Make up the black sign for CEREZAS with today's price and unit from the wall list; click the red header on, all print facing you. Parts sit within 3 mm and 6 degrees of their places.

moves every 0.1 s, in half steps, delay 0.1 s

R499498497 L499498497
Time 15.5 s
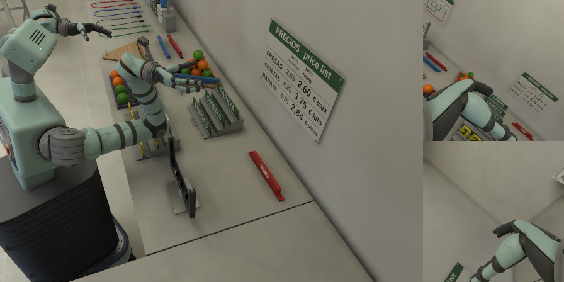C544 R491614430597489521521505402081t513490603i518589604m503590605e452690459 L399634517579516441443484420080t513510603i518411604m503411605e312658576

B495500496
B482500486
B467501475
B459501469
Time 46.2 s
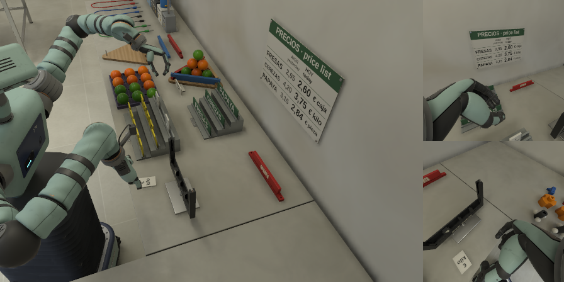C544 R447685401504580560540554426034t513508593i513571593m505537562e403648322 L456656494523577440407500464016t513475604i518446605m503446605e365643554

R502530563465510506500
R503532562465510506500
R501534560466510504500
R502538556466510504500
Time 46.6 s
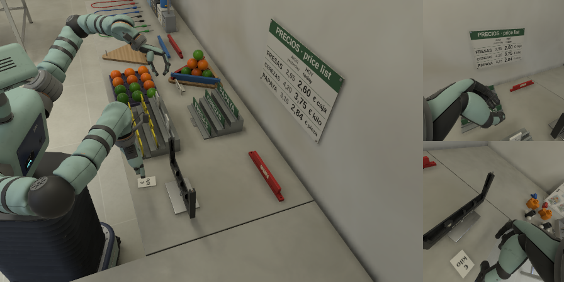C544 R448693414503593536532534411034t513508593i513571593m505537562e415642346 L456656494523577440407500464016t513475604i518446605m503446605e365643554

R502544552466510504500
R502546542468510505500
R500546529472508503500
R499538516477506502500
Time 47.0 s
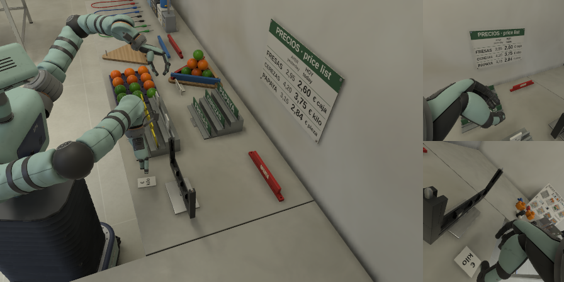C544 R449705425501600509523508403034t513508593i513571593m505537562e419642376 L456656495523577440407500464016t513475604i518446605m503446605e365643554

R497528508484504502500
R497516501492502502500
hold
hold
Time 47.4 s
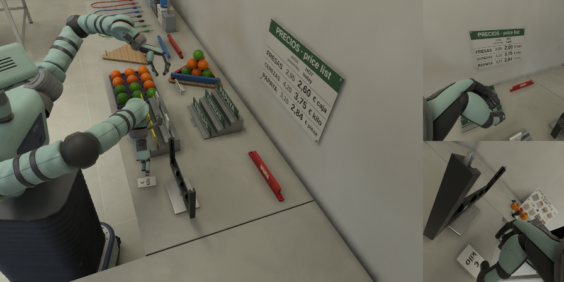C544 R449710426499600500521500402034t513508593i513571593m505537562e419644383 L456656494523577440407500464016t513475604i518446605m503446605e365643554

R498496499501500498500
hold
R498502499
R497518498
R497534498
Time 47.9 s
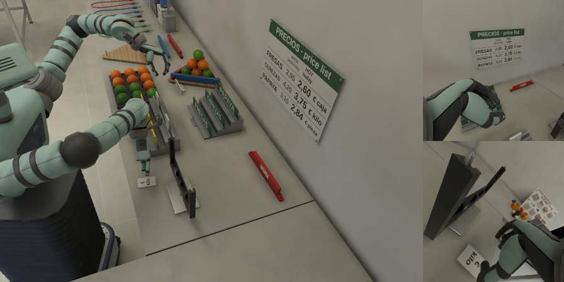C544 R449711426500600501521501402034t513508593i513571593m505537562e419645383 L456656495523577440407500464016t513475604i518446605m503446605e365643554

R498544499
R498550499
R496550500
R497546498
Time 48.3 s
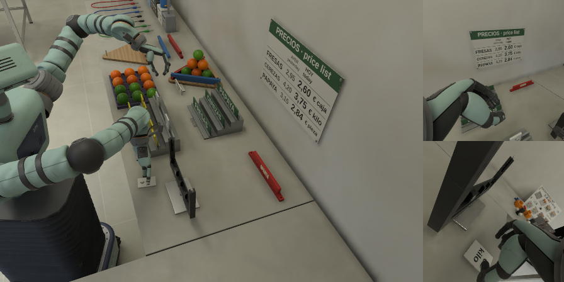C544 R449721426500600500521501402034t513508593i513571593m505537562e421653384 L456656494523577440407500464016t513475604i518446605m503446605e365643554

R497536498
R497526498
R497520498e504524500
R498514499e504522500
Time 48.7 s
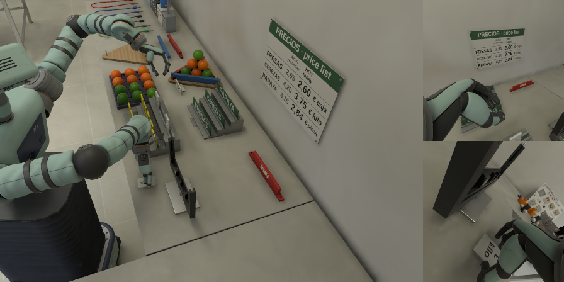C544 R448729426500600500521500402034t513508593i513571593m505537562e422658384 L456656494523577440407500464016t513475604i518446605m503446605e365643554

R498506499
hold
hold
Ri500499499
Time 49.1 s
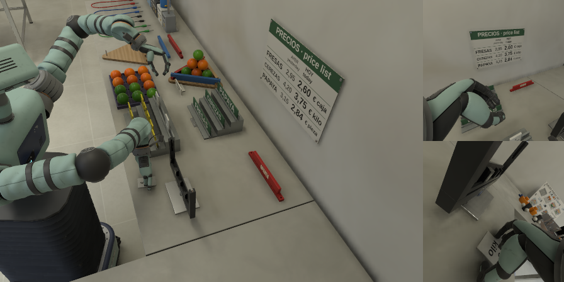C544 R448731426500600501521501402034t513508593i513571593m505537562e423659384 L456656494523577440407500464016t513475604i518446605m503446605e366643554

Rt500505498i500495499
R499500497
R499502497i500495499
Rt500505499i500496499
R497502498t501505500i501495500
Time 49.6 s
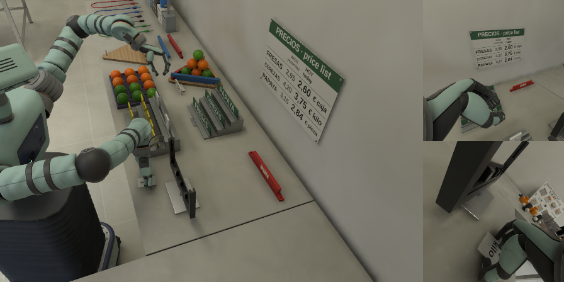C544 R449731426500600501521501402027t513512591i513567591m505537562e423660384 L456656494523577440407500464016t513475604i518446605m503446605e366643554

Rt500501500i500499500
Rt500503500i500497500m500500499
Ri500496499m500500497
Rt500504499
Rm500500497
Rm500500497
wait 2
R498492499i500496500m500500498
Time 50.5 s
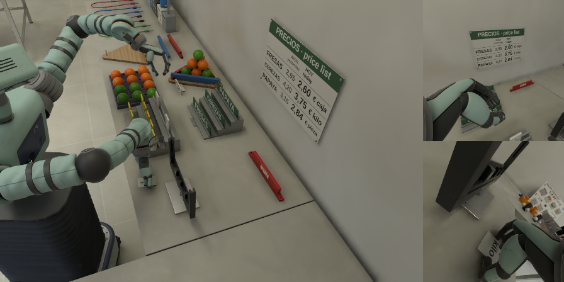C544 R448732426500600501521501402025t513514590i513565590m505537557e423660384 L456656494523577440407500464016t513475604i518446605m503446605e366643554

R498486499
R497480498
R497478498
R498478496t500504499i500495499m500501498
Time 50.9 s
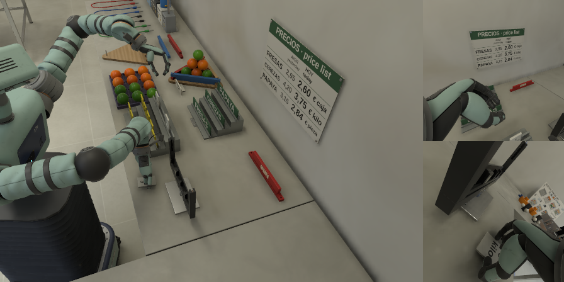C544 R448730426500600501521501402025t513514590i513565591m506537556e422658384 L456656494523577440407500464016t513475604i518446605m503446605e366644554

R499476497
R498460499
R498440499
R497418498
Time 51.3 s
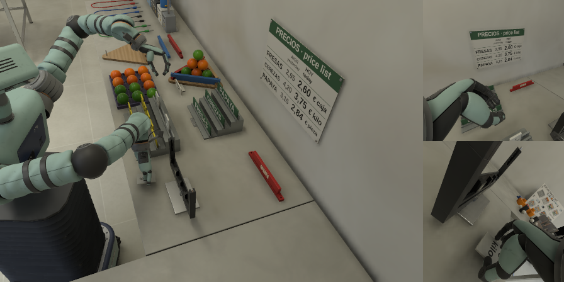C544 R449722426500600501521501402025t513514590i513565591m506538554e421651383 L456656494523577440407500464016t513475604i518446605m503446605e366644554

R497398498
R497390498
R498390496e472438503
R498400499
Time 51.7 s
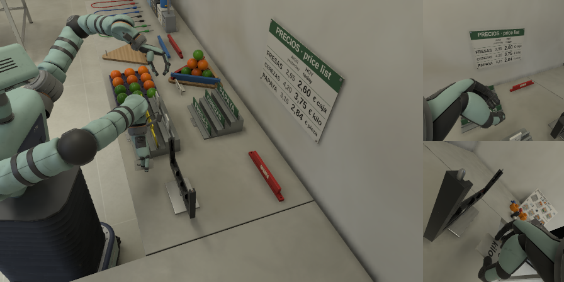C544 R448700426500600501521501402025t513514590i513565591m506538554e415636383 L456656494523577440407500464016t513475604i518446605m503446605e365643554

R498414499
R499434497
R497456498
R497476498
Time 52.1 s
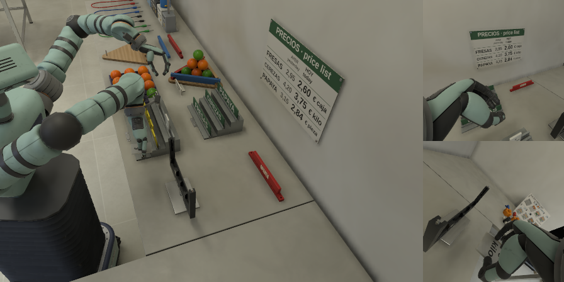C544 R449685426500600501521501402025t513514590i513565591m506538554e410628384 L456656494523577440407500464016t513475604i518446605m503446605e365643554

hold
hold
hold
hold
R503494495506506502500 L499492490498500499500t500504500i499496500m500496500
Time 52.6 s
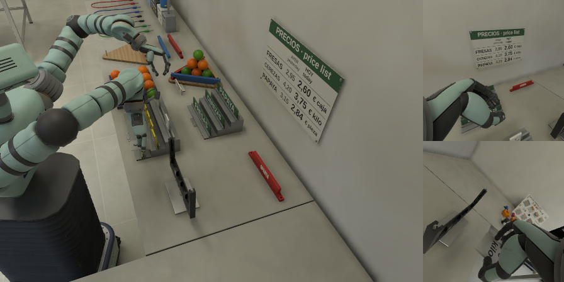C544 R448682426500600501521501402025t513514590i513565591m506538554e409627384 L456656494523577440407500464016t513475604i518446605m503446605e366643554

R508488491512512503500 L503488481t500506500i499494500m500494500
R512482489519518503500 L505488477498500499500
R518478488526522505500 L505486477
R518478488526524507500 L506484473499498497500
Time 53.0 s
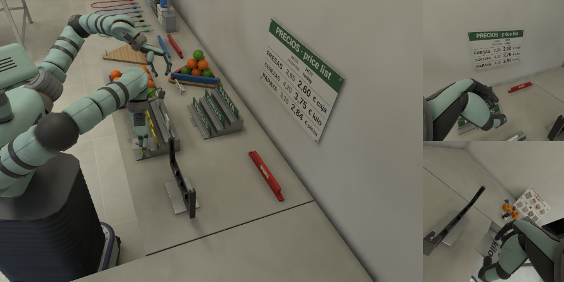C544 R452679425498599515508515401025t513514590i513565591m506538554e411628379 L458654491523576439407500464027t512480604i517441605m503441605e368642553

R518478488526524507500 L506482468498498496500
R518478488527524506500 L507482467497498498500
R516476486527526506500 L509480463497498498500e525482483
R516478486527524506500 L511478462498498496500
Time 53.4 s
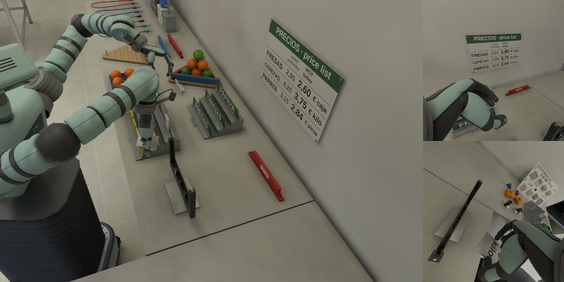C544 R456674424497594535488534407025t513514590i513565591m506538554e413630373 L460650484526574438407501463028t512481604i517441605m503440605e373639550

R518478488527524506500 L509478463498498496500
R518478488527524506500 L509480463495498497500
R515478488526524507500 L511480462
R515478488526526507500 L509480460497498498500
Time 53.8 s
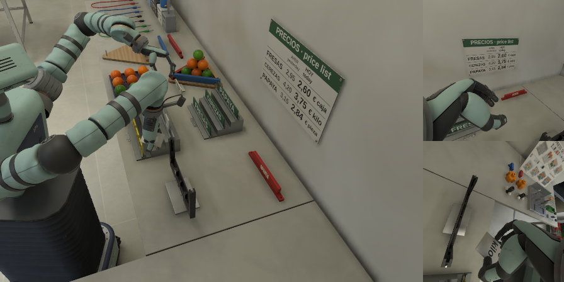C544 R460669422501585553470551420025t513514590i513565591m506538554e415634367 L463647476528572436408502462028t512481604i517441605m503440605e379636546

R516480489526526505500e514528478 L509478460496498495500
R515480488527524506500 L509478460
R515480488527524506500 L509480463497498498500
R515478488527524506500 L509480463497498498500
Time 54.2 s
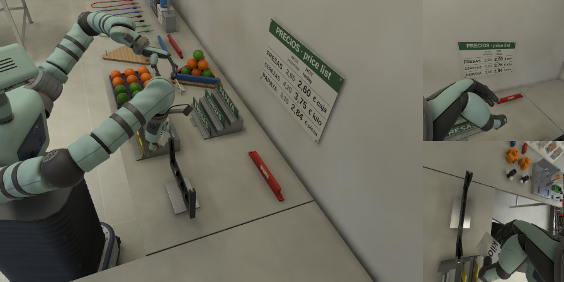C544 R464666420508574567455562436025t513514590i513565591m506538554e417638363 L466643468530570435408503461028t512481604i517441605m503440605e383634543

R515478488527524506500 L509480463498498496500
R515478488527524506500 L509478463496498495500e520482473
R515480491527524506500 L508478462495498497500e520484473
R515480491527524506500 L509480463497498498500
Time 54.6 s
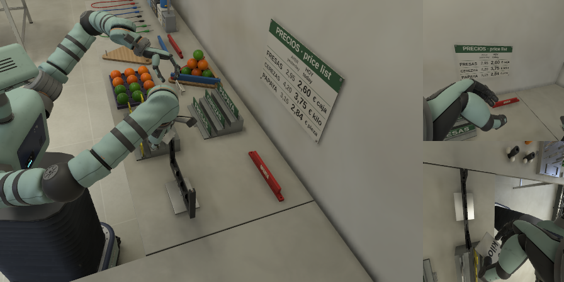C544 R469661419519560578442571459025t513514590i513565591m506538554e418642356 L468639460532567434409504459028t512481604i517441605m503440605e387631537

R515480491527524506500 L511480462498498496500
R514480493526526507500 L511478462496498495500
R513480491526526507500 L509480463
R513478491527524506500 L508480465497498498500
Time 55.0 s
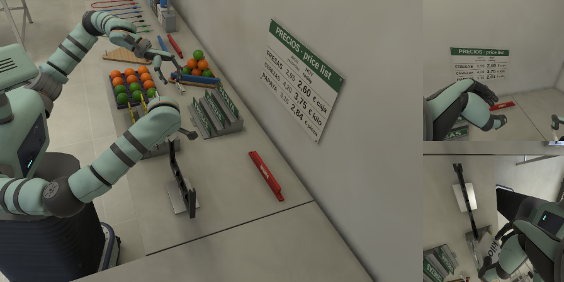C544 R473656417532545583433573486025t513514590i513565591m506538554e419648351 L471635452535565432409505458028t512481604i517441605m503440605e392628531

R513478491527524506500 L509480463495498497500
R514478493527524506500 L509480463496498495500
R515480495527524506500 L509478463498498496500
R513480494527524506500 L509478463497498498500
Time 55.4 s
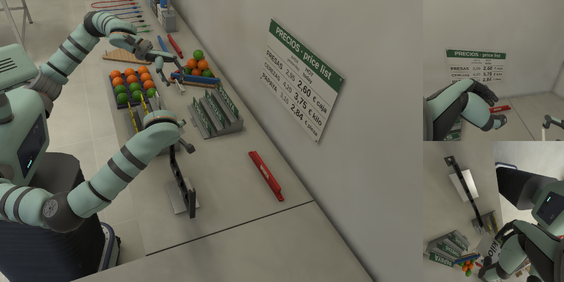C544 R478651416548528583430569518025t513514590i513565591m506538554e419656344 L475630443537563431410505456028t512481604i517441605m503440605e396625523

R514478493527524506500 L508480465497498498500
R513478494527524506500 L510482466498498496500
R512478496527524506500 L510480466496498495500
R515478495527524506500 L508480469
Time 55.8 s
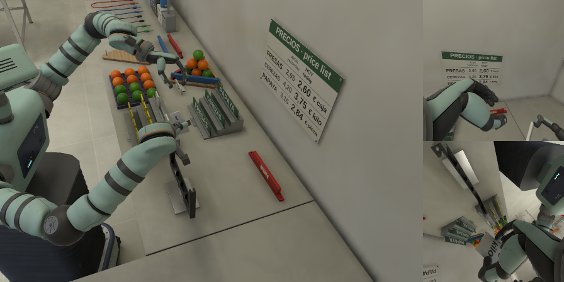C544 R482647414562514577432559544025t513514590i513565591m506538554e418663340 L477627435539560430411506455028t512481604i517441605m503440605e400623515

R515480495527526506500 L507482471497498498500
R514480497527526506500 L506484473497498498500
R514478497526524505500 L506486475498500496500
R516478498526524505500 L505486477498500496500
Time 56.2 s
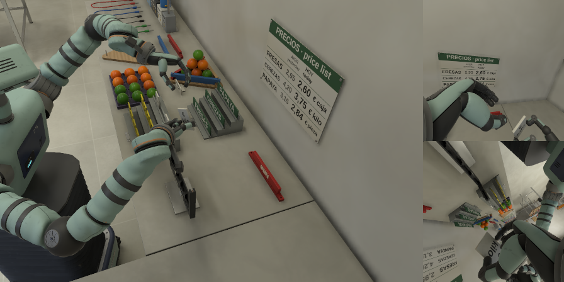C544 R486643413574503567439547564025t513514590i513565591m506538554e418668338 L479624430541559430411506454028t512481604i517441605m503440605e401622510

R516478498527524506500 L503488481497498498500
R511480498525520506500 L503488485
R509484497519518503500 L502490489
R506486499515514503500 L501492491498500499500
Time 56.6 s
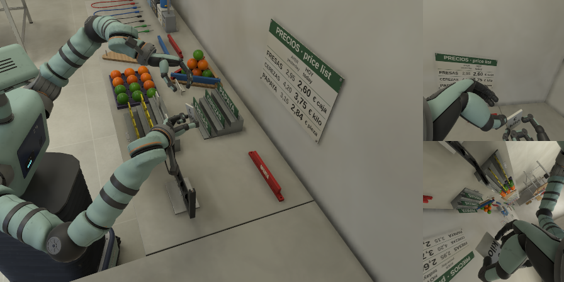C544 R491638411585495552451529582025t513514590i513565591m506538554e418674337 L481622425542557429412507453028t512481604i517441605m503440605e403622505

R504488500511510502500 L501492491
R502492501507506500500 L499494494
hold
L497496501
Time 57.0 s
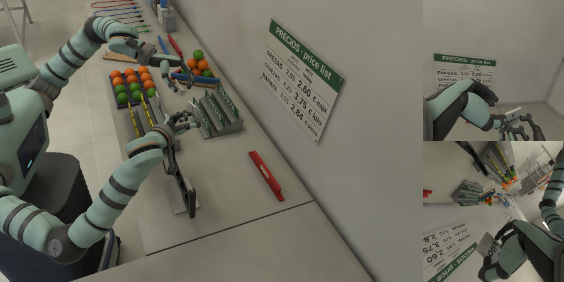C544 R492637411588493548455524586025t513514590i513565591m506538554e417675337 L481621423542556429412507453028t512481604i517441605m503440605e403621503

hold
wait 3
R498496503 L497496505
R497496505
hold
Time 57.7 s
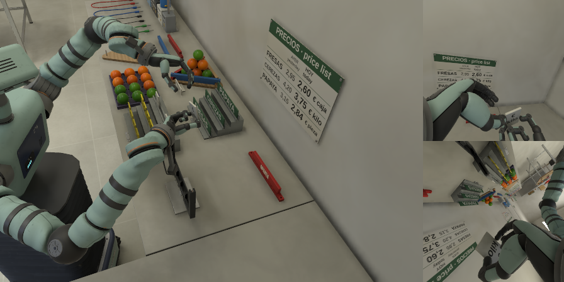C544 R492637411588493548455524586025t513514590i513565591m506538554e418676337 L481621424542556429412507453028t512481604i517441605m503440605e403621503

L496498502
R497496501499500502500
hold
L500500500500500496500t500495500i500503500m500505500
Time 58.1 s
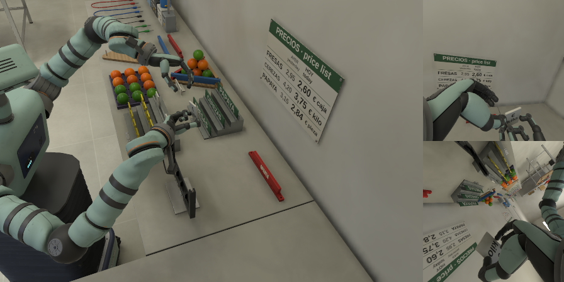C544 R492637411588494548455524586025t513514590i513565591m506538554e418675337 L481621424542556429412507453028t512481604i517441605m503440605e403621504

L502506497502500489500
L507512490502500489500i500503500m500505500
L511514483t500496500i500503500m500505500
L514516475t500497500i500503500m500505500
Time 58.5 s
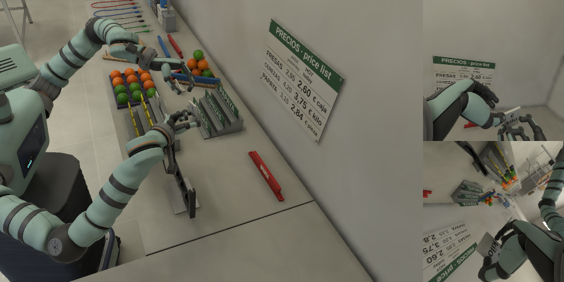C544 R492637411588494548455524586025t513514590i513565591m506538554e418675337 L484624422545555429412512453018t513476604i517444605m503446605e405623503

L515518469t500497500i500504500m500505500
L515518469t500497500m500505500
L515514474t500497500i501504500m500505500
Rt500503500i501494498m500500499 L510510480t500496500i501504500m500505500
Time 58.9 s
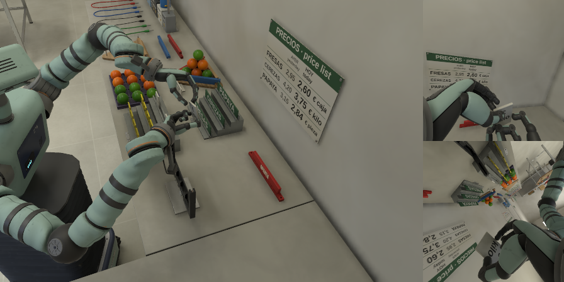C544 R492637411588494548455524586025t513514590i513565591m506538554e418675337 L487628416545555430412512453011t513473604i517447605m503451605e407624498

L506508487t500496500m500505500
L502502494t500496500i500504500m500505500
Lt500501500i500504500m500500499
Li500504500
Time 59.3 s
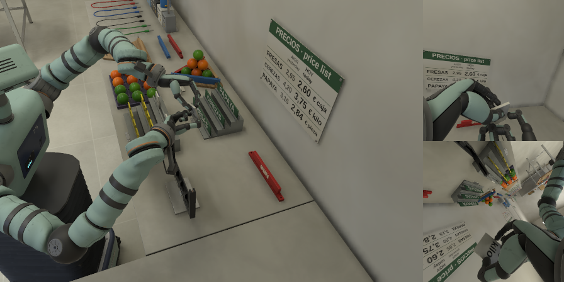C544 R492637411588494548455524586025t514513591i514564591m506538553e418675337 L489629413545555430412512453004t513471605i518452605m503455606e409626494

Li500504500m500499499
Li500504500
Lt500497499i499501500
Lt501492498i499503498m500502499
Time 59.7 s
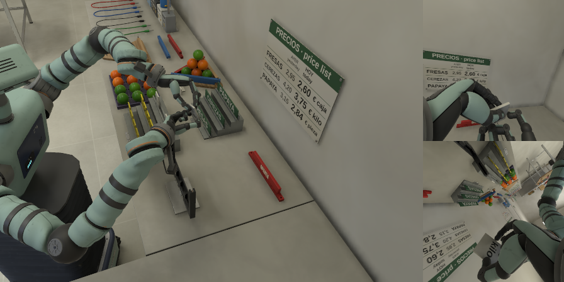C544 R492637411588494548455524586025t514513591i514564591m506538553e418675337 L489629413545555429412512453004t513472604i518456605m503454605e409626494

Lt501487496i499506497m500504498
Lt501486495i499508496m500505498
hold
Lt501488496
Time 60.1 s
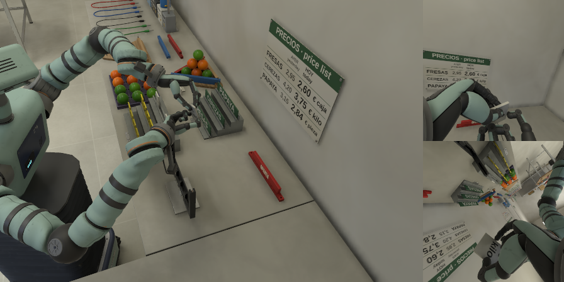C544 R492637411588494548455524586025t513513591i514564591m506538553e418675337 L489629413545555430412512453001t513469604i517456605m503455605e409626494

Rt500503500i500498500
Rt501500500i500499500
Rt500499500i500501500 L496498502
Rt499498500i500502500
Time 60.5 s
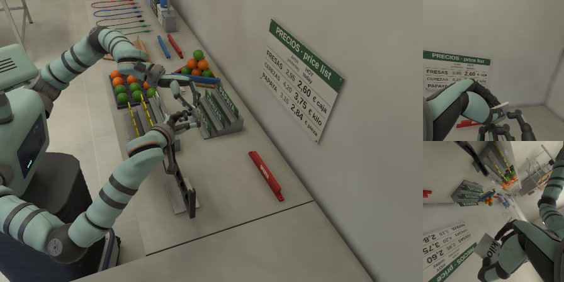C544 R492637411588494548455524586026t514513591i514564591m506538553e418675337 L489629413545555430412512453001t512469604i517456605m503455605e409626494

Rt498497500i499503500
Rt499496501i500504500
Rt500492506i499509507m500499503
Rm500499506
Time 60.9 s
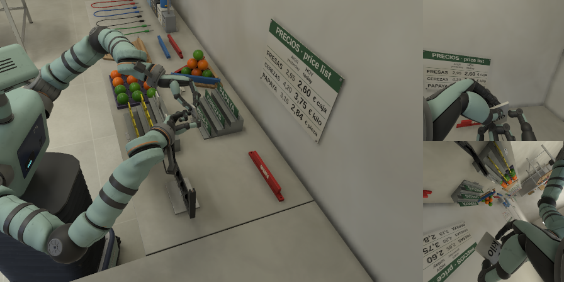C544 R492637411588494548455524586031t512510592i513568591m506538553e418675337 L489629413545555429412512453001t512469604i517456605m503455605e409626494

Ri500506506m500498506
Ri500502502m500500506
R486498496
R467500486m500501503e490518482
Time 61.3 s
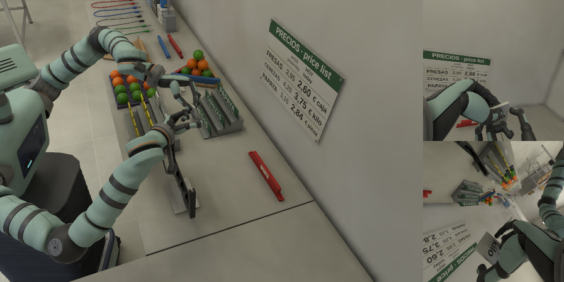C544 R491637411588494548455524586040t513503597i513575598m506536561e417675336 L489629413545555429412512453001t512469604i517456605m503455605e409626494

R449500476
R440502471
R443502470
R456500479
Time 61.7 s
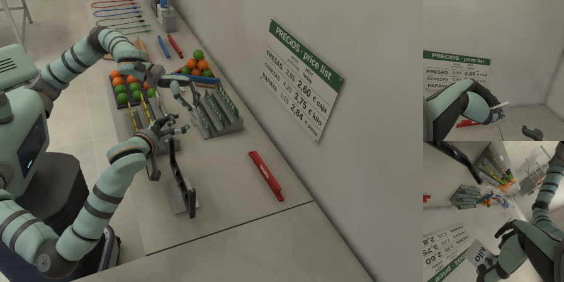C544 R479638405588493547455524586040t513503597i513575598m506537562e412679327 L489629413545555429412512453001t512469604i517456605m503455605e409626494

R473500490
hold
hold
R498496503 Lt500489496m501505497
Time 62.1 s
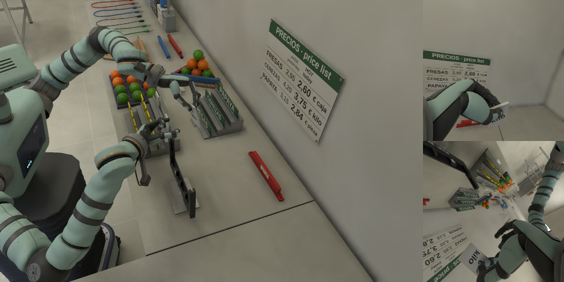C544 R477638403588494548455524586040t513503597i513575598m506537562e410680325 L489629413545555429412512453001t512469604i517456605m503455605e409626494

hold
hold
hold
R496496502
hold
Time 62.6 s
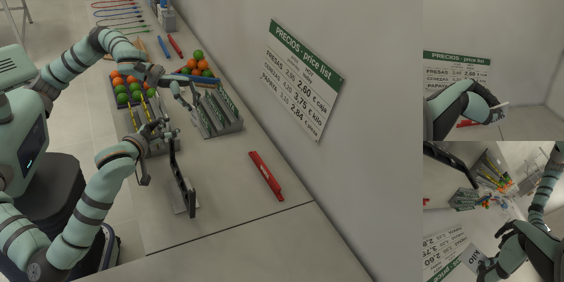C544 R476638403588494548455524586040t513503597i513575598m506537562e410680325 L489629413545555429412512453000t512469604i517456605m504455604e409626494

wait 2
Rt500498502i501502503m500500504
Rt500494505i502507505m499504519
Rt500490506i504509506m498523537
Rt500489504i504510504m498543538
Rt501493502i503505502m497545525
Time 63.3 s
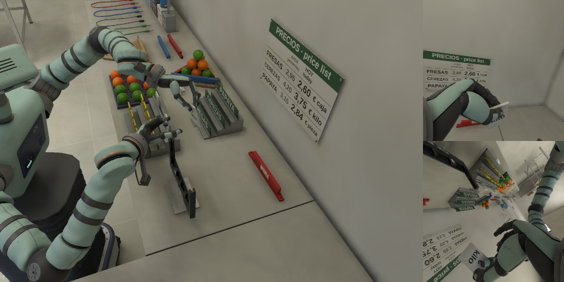C544 R476638403588494548455524586056t513496603i515584604m503545589e410680325 L489629413545555429412512453000t512469604i517456605m504455604e409626494

Rt500497500i502503500m501533509
Rt500498500i501501500m501518501
hold
Rm500504499
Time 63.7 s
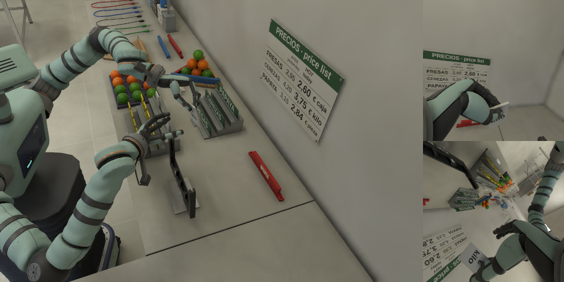C544 R476638403588494548455524586081t513490603i518588605m503587606e410680325 L489629413545555429412512453000t512469604i517456605m504455604e409626494

hold
R496496500499500497500t500502501i500497501m500498500
R491492485493498493500t500508501i500491501m500492500
R487488465487496487500t500511501i500488501m500488500
R481482448481494481500t500512501i500489500m500488500
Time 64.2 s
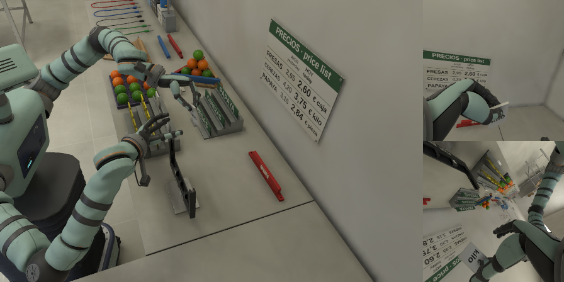C544 R475637400587492549455529585079t513492604i518583606m503585605e408679322 L489629413545555429412512453000t512469604i517456605m504455604e409626494

R477480435475494477500i500490500m500488500
R475480432471494474500t500507499i500489500m500488500
R477480433471492474500t500504498i500489500m500488500 L497500501
R477480433473492475500t500507499i500489500m500488500 L496520495501502503500
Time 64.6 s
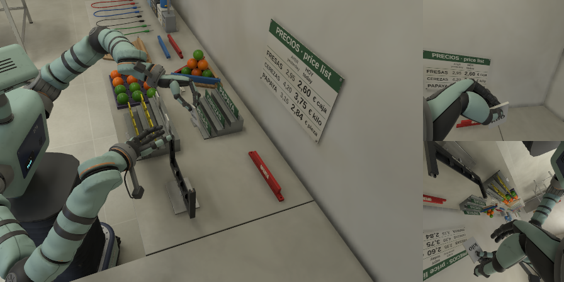C544 R471634388583487554458549576055t513504605i518571606m503572605e403675316 L489629413545555429412512453000t512469604i517456605m504455604e409626494

R477478433473492475500t500511500m500490500 L495544490503504507500
R478478431471492474500t500512500i500494500m500495500 L495568482505504508500
R477478433472492473500t500511500i500496500m500496500 L496586476506506509500
R477480433472494473500t500502499i500495499 L496594473507506512500
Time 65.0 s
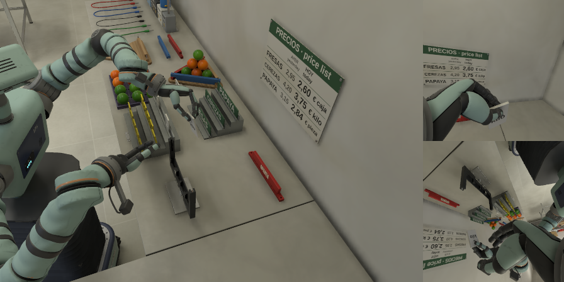C544 R466630370576483563467573559032t513515605i518560606m504559605e393668308 L488642409541558430411509456000t512469604i517456605m504455604e412630493

R477480433473494475500t499500500i500498500 L494594472506506513500
R476478430473492475500t499500500 L493594474507506512500
R475478432472492473500t500504500i500498500m500499500 L493594474507508512500
R477478433472494473500t500502500i500501500m500500499 L493594474505508510500
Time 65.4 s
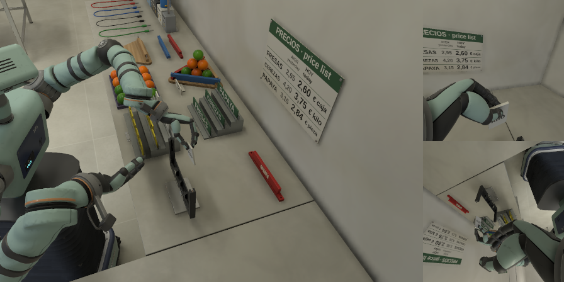C544 R461626355568483571480589541027t512517604i518557606m504558605e384662303 L487663402532565431408503461000t512469604i517456605m504455604e417638489

R478478434473494475500t500502500i500499500 L495592475505506510500
R480480439475494477500t500502500i500501500m500501500 L495584478505506510500
R481482448478494479500 L496572481505506510500
R484486461484496485500t500501500i500501500 L495552485
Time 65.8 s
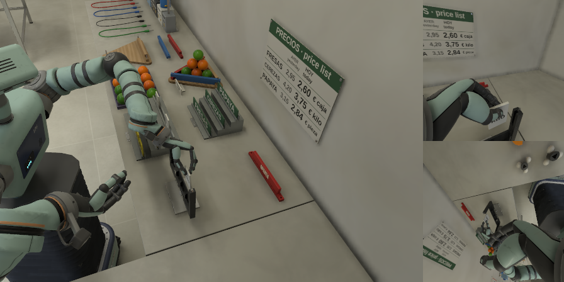C544 R457622340562485577496597522024t513520604i518557605m504558605e378656302 L486684397522570433406497466000t512469604i517456605m504455604e420647484

R489488474488498490500 L495532492502502504500
R493492488 L497514498
hold
hold
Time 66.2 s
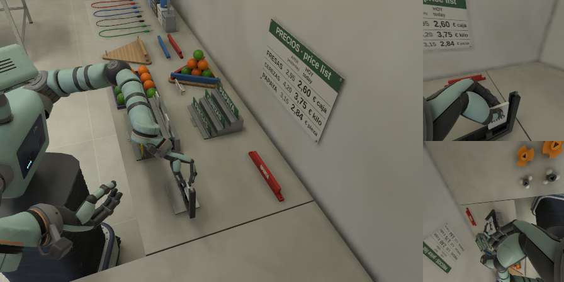C544 R455621335559487579502599515024t513521604i518557605m504558605e377655301 L486691395519572434406495467000t512469604i517456605m504455604e421649482

hold
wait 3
R497498505
hold
hold
